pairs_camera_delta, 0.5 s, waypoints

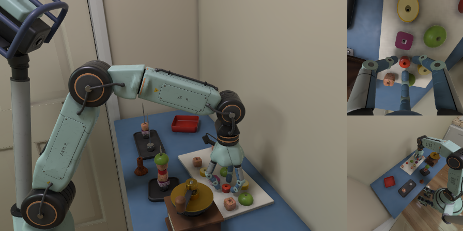R 158 204 855, 6 90 44, 99 -10 8, 36, tips 0 -26 147, 22 13 147, -22 13 147. Base. Camera 605, -5 -90 -44

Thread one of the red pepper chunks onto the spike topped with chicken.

position x=+0 y=+9 z=+4 rotation rx=-0.1 ry=+0.3 rz=+0.6 grip=-8 thumb thumb_x=+0 thumb_y=+6 thumb_z=+0 index index_x=-5 index_y=-3 index_z=+0 middle middle_x=+4 middle_y=-3 middle_z=+0
